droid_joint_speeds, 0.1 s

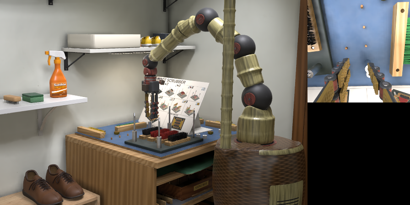R joints -24 21 25 80 0 55 -85, 607 254 111, -2 -1 -100, 95 32 -2, 40. Torso joints 198. Base. Camera -1406 1107 541, 91 -39 -17, -40 -92 1

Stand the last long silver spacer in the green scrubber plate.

[0.05, 0.17, -0.01, -0.15, 0.00, -0.01, -0.05, 0.70, 0.000, 0.000, 0.000, 0.00]
